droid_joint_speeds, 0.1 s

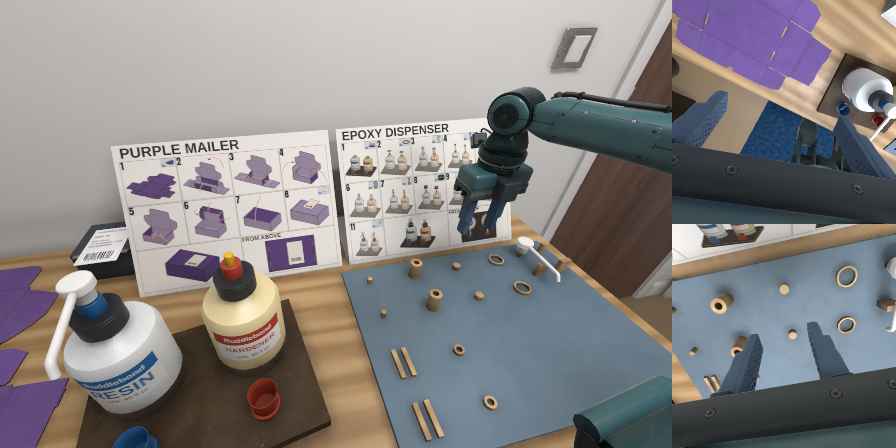R joints 112 69 -112 91 97 -88 24, 460 -427 148, 1 0 -100, -6 -100 0, 47. L joints -19 131 35 70 125 -111 15, 412 442 423, 0 0 -100, 16 -99 0, 110. Torso joints 345. Base. Head -19 36. Camera 112 -28 488, 76 -26 -59, -32 -95 0

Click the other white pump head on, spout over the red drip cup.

[-0.22, 0.14, 0.04, -0.58, -0.08, 0.16, -0.65, 0.57, 0.00, 0.00, 0.00, 0.00, 0.00, 0.00, 0.00, 0.00, 0.000, 0.000, 0.000, 0.00, 0.00, 0.00]
